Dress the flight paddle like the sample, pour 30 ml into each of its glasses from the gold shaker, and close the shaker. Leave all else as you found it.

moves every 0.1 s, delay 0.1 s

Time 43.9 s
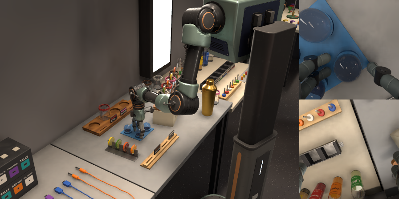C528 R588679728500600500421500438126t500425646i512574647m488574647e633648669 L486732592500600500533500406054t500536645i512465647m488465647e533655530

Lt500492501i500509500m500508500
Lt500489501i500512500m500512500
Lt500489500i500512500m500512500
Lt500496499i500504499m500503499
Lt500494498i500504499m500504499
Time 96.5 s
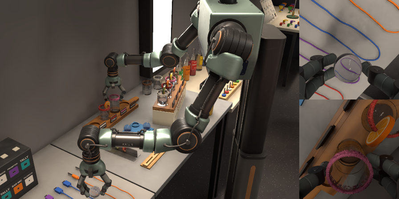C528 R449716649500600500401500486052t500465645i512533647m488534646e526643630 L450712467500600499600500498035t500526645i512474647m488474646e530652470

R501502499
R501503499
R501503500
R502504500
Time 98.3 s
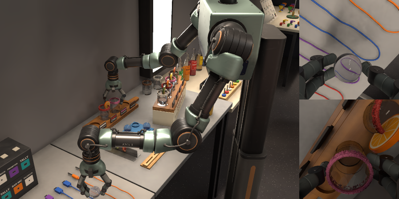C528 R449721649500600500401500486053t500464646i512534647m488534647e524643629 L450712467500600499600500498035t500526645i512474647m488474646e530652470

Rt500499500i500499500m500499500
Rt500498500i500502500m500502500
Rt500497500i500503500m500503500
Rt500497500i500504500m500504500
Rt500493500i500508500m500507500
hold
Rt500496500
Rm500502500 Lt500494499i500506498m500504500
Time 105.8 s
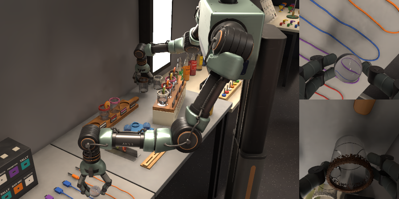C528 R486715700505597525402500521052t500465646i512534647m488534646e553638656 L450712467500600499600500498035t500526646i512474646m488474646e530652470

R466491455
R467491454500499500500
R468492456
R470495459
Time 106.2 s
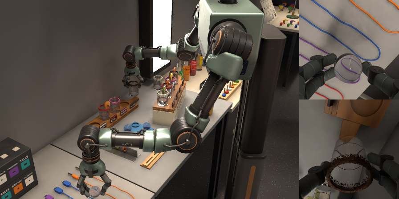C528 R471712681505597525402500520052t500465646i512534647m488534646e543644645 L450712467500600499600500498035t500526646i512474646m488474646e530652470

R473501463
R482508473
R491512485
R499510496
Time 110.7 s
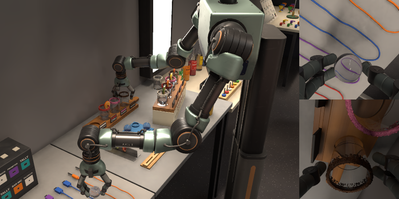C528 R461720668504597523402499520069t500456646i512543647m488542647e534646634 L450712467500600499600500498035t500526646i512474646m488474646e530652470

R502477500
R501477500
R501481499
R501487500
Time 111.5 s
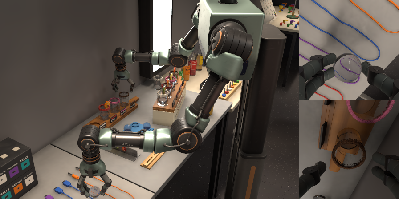C528 R461710668504597523402499520069t500456646i512543647m488542647e537646637 L450712467500600499600500498035t500525645i512473647m488473647e530652470

R502498494499500500500t500505500i500495500m500495500
R504496485497500500500
R505495472495499501500t500505500m500495500
R506495460494499502500t500504500i500495500m500496500
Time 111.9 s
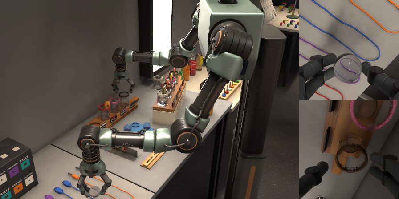C528 R462709662504598519402500520060t500461646i512539647m488538647e539647636 L450712467500600499600500498035t500525645i512473646m488474647e530652470

R507497453494500502500t500503499i500497499
R508499449494500501500t500502500
R507502449495500500500t500503500i500498500m500497500
R506505449496500500500t500501500i500499500m500499500
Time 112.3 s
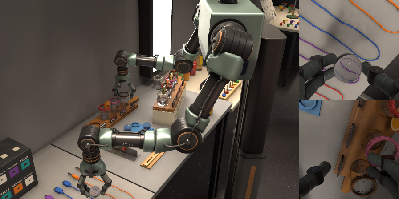C528 R465709641502599511402499520054t500464645i512535646m488535647e543652627 L450712467500600499600500498035t500525645i512473646m488474647e530652470

R506508449496500500500
R507509450496500501500t500499500
R508511451496500501500
R508513450496499501500
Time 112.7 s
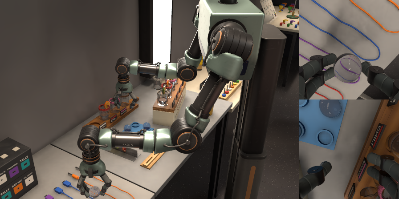C528 R467714620501600506402500520053t500464645i512535647m488535647e547657613 L450712467500600499600500498035t500525645i512473646m488474647e530652470

R508513455496499501500
R507511464497500501500
R506510473497500500500
R505507482498500500500
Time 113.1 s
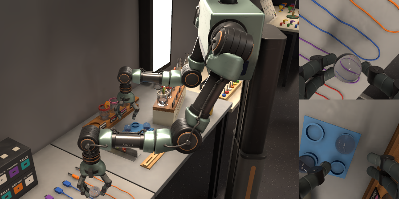C528 R470719604500600501402500519053t500464645i512535647m488535647e550658601 L450712467500600499600500498035t500525645i512473646m488474647e530652470

R503503490
hold
R501500500499500500500
hold
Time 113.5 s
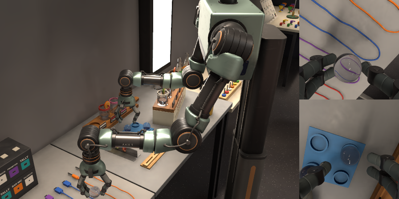C528 R471720601500600500402500519053t500464645i512535647m488535647e550658599 L450712467500600499600500498035t500525645i512473646m488474647e530652470

R501499501
R501504501
R502514502
R502522502500499500500
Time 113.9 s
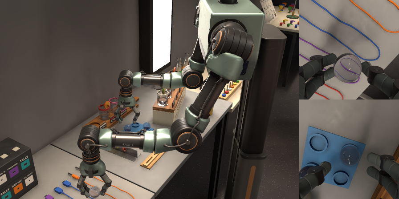C528 R471723601500600500402500519053t500464645i512535647m488535647e550658600 L450712467500600499600500498035t500525645i512473646m488474647e530652470

R501524501
R500520501
R501514500
R501507500
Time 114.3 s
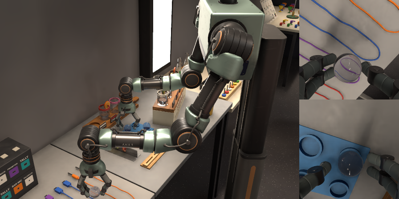C528 R471731602501600500402501518053t500464645i512535647m488535647e549658600 L450712467500600499600500498035t500525645i512473646m488474647e530652470

R501503500
hold
hold
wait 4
R501499501
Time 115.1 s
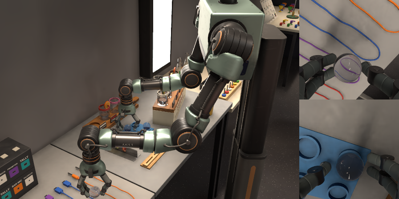C528 R471732602500600500402500518053t500464645i512535647m488535647e549658600 L450712467500600499600500498035t500525645i512473646m488474647e530652470

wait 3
Rt500508500i500492500m500491500
Rt500512500i500488500m500488500
Rt500509500i500492500m500492500
Rt500504499m500497499
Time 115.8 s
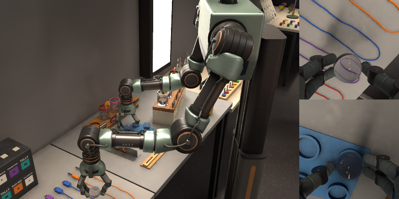C528 R471732602500600500402500518037t500472646i512527647m488526647e549658601 L450712467500600499600500498035t500525645i512473646m488474647e530652470

Rt500506498i500495498m500496498
hold
Rt500506499i500494499m500495499
hold
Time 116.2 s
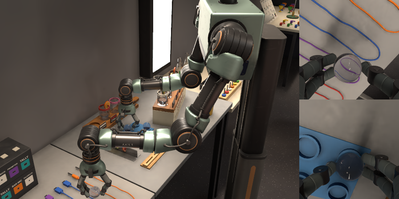C528 R471732602500600500402500518035t500473645i512526646m488525646e549658601 L450712467500600499600500498035t500525645i512473646m488474647e530652470

hold
R501490500i500495499
R501480502
R498472511
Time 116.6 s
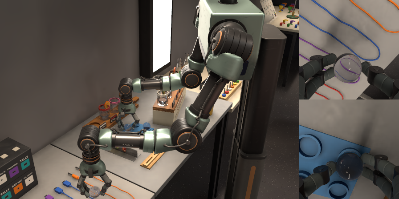C528 R470730602500600500402500518035t500473645i512526647m488525646e549658601 L450712467500600499600500498035t500525645i512473646m488474647e530652470

R495469523
R490472537500501500500
R488477547500501500500
R487478552
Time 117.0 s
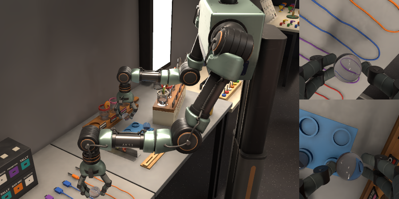C528 R468719613500600500402500519035t500473645i512526647m488525646e548658608 L450712467500600499600500498035t500525645i512473646m488474647e530652470

R486476553
R484477549
R480479547500501500500
R476483542
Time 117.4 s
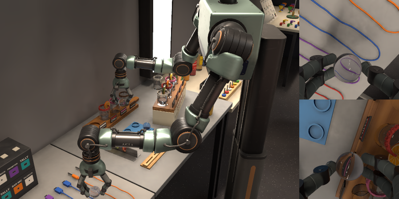C528 R459709637500600500402500519035t500473645i512526647m488525646e538651628 L450712467500600499600500498035t500525645i512473646m488474647e530652470

R475488536
R479493526
R486495516
R494497507
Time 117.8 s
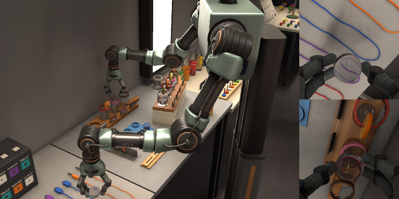C528 R451706648501600499402501520035t500473645i512526647m488525646e530645632 L450712467500600499600500498035t500525645i512473646m488474647e530652470

hold
hold
hold
hold
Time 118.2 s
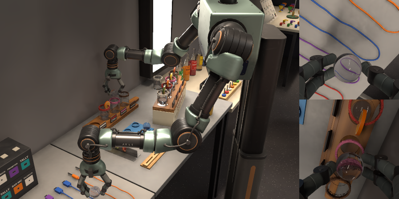C528 R450705649500600500402500520035t500473645i512526647m488525646e528643633 L450712467500600499600500498035t500525645i512473646m488474647e530652470

hold
R501499499
R501499498
hold
Rt500507498m500497500
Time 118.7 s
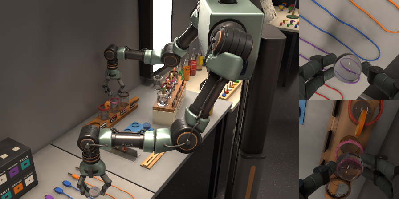C528 R449705649500600500402500520035t500473645i512526647m488525646e528643632 L450712467500600499600500498035t500525645i512473646m488474647e530652470

hold
R501499500
R501504500
R501513501
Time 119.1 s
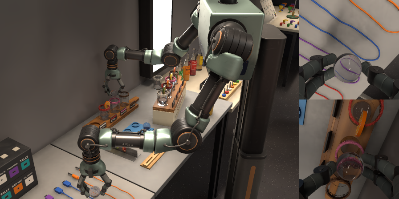C528 R450705649500600500402500520035t500473645i512526647m488526647e528643632 L450712467500600499600500498035t500525645i512473646m488474647e530652470

R501517501
R501515500
R501509500
hold
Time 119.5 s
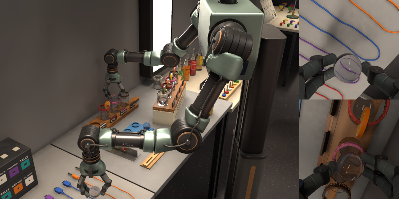C528 R450712649501600500402501520035t500473645i512526647m488526647e526643631 L450712467500600499600500498035t500525645i512473646m488474647e530652470

hold
hold
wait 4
Rt500503499i500497499m500498499
Rt500499500i500499500m500499500
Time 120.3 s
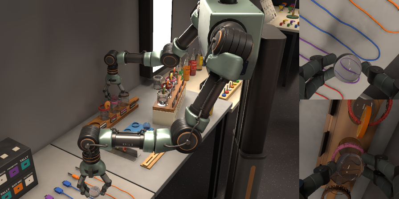C528 R450713649500600500402500520035t500473645i512526647m488526647e527643631 L450712467500600499600500498035t500525645i512473646m488474647e530652470

Rt500498500i500501500m500502500
Rt500498500i500503500m500503500
Rt500497500i500504500m500505500
Rt500496500i500504500m500505500
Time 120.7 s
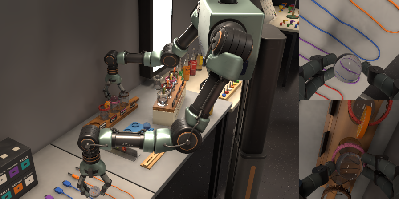C528 R450713649500600500402500520040t500471645i512528647m488528647e527643631 L450712467500600499600500498035t500525645i512473646m488474647e530652470

Ri500503500
hold
hold
hold
R504488502500499501500t500491500i500508500m500508500
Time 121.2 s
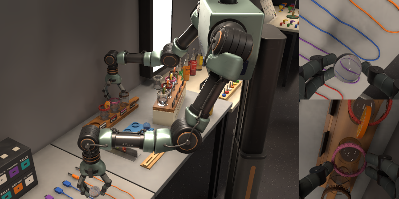C528 R450713649500600500402500520047t500467645i512532647m488532647e526643631 L450712467500600499600500498035t500525645i512473646m488474647e530652470

R507480507501498501500t500485500i500514500m500514500
R517484520502493500500t500487500i500513500
R528493532502489500500
R534499540502486500500
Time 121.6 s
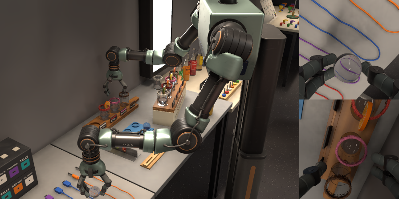C528 R452707653499600501401499515070t500455645i512543647m488543647e531644635 L450712467500600499600500498035t500525645i512473646m488474647e530652470

R535501542502485501500
R535501542502485501500
R535501541502485501500
R535500541502484501500
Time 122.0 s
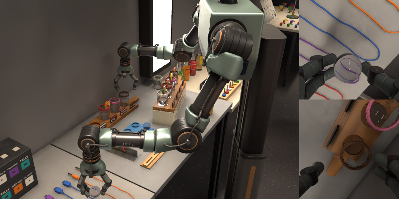C528 R468708673498600504400498491075t500453645i512546647m488545647e548640652 L450712467500600499600500498035t500525645i512473646m488474647e530652470

R535500540502484501500
R536499541501484501500
R536500541501485501500
R535500541502485501500
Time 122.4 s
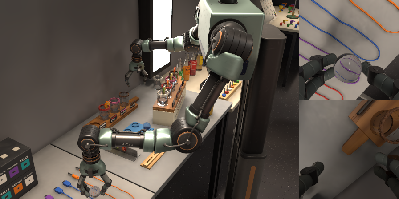C528 R482708690495600506405497468075t500453645i512546647m488545647e561631664 L450712467500600499600500498035t500525645i512473646m488474647e530652470

R535500542503484502500
R534500542504484503500
R534501542505484503500
R533501542506485503500
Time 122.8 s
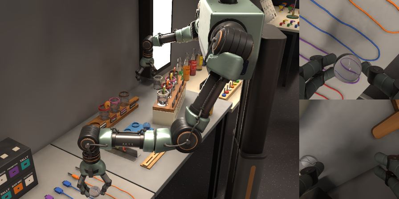C528 R495709706491599508414497450075t500453645i512546647m488545647e568621671 L450712467500600499600500498035t500525645i512473646m488474647e530652470

R532501543507485503500
R529501539507487503500
R524501532506489503500 Lt500495498i500505499m500506498
R518501524505491503500
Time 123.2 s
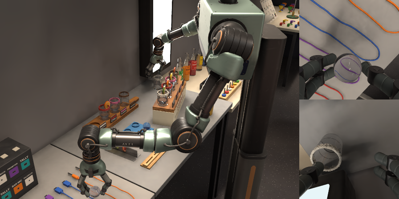C528 R507710723485598514426498433075t500453645i512546647m488545647e572613675 L450712467500600499600500498035t500525645i512473646m488474647e529652470

R512500515504494502500
R506499506 Lt500495499i500504499m500503499
Lt500496500i500503500
R501499499
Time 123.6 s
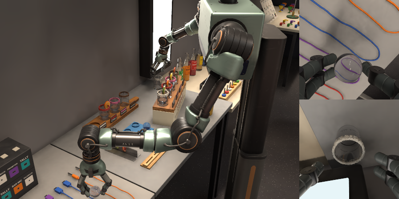C528 R512711731481597518433500426075t500453645i512546647m488545647e574612676 L450712467500600499600500498035t500526645i512474646m488474646e529652470

hold
Lm500502500
hold
hold
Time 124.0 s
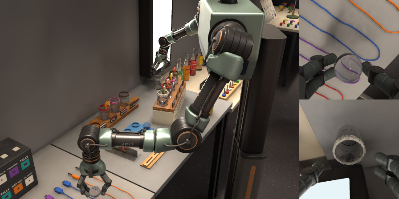C528 R512711731481597518432500426075t500453645i512546647m488545647e573612675 L450712467500600499600500498036t500527646i512474647m488474646e529652470

R501498498
R501498497
hold
hold
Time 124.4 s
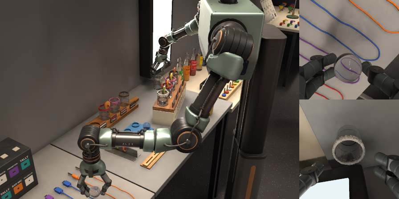C528 R512711731481597518432500426075t500453645i512546647m488545647e574612676 L450712467500600499600500498036t500526646i512473647m488474646e529652470

R501499499
hold
R502504499
R503514499
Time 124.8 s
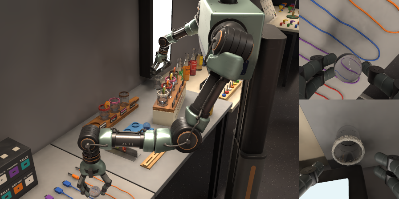C528 R512711731481597518432500426075t500453645i512546647m488545647e573613675 L450712467500600499600500498036t500526646i512473647m488474646e529652470

R503523499
R502526499
R501523498
R501516498500499500500
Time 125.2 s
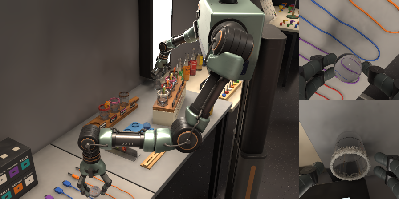C528 R513722731481597517432500426075t500453645i512546647m488545647e569624669 L450712467500600499600500498036t500526646i512473647m488474646e529652470

R501508499
L501499499
hold
hold
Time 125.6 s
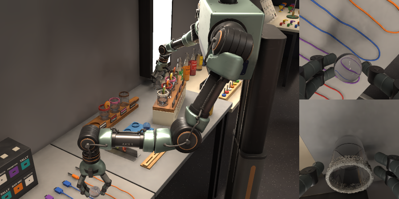C528 R513724731481597517433500426075t500453645i512546647m488545647e566626668 L450712467500600499600500498036t500526646i512473647m488474646e529652470

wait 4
Rt500509500i500492500m500492500
Rt500512500i500488500m500488500
Rt500512500i500488500m500488500
Rt500501500i500499500m500499500
